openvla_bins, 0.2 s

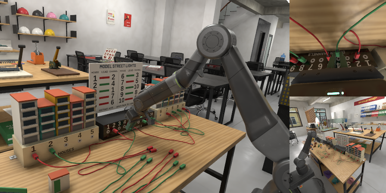R -77 154 1001, -43 70 57, -70 14 -70, 12. Base. Camera 466, 8 -96 -26

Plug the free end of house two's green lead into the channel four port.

125 127 130 128 128 128 0 128 128 128
